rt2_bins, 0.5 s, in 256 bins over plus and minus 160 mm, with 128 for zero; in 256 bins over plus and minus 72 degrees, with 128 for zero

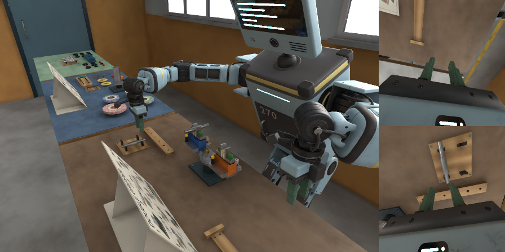R 582 -401 120, -1 0 -100, 0 -100 0, 37. L 453 377 228, 1 0 -100, -100 0 -1, 35. Base. Camera 931 677 701, -44 -77 -47, -86 51 -3

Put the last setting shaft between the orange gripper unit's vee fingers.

0 138 117 99 128 128 128 169 128 128 128 128 128 128 175 128 128 128
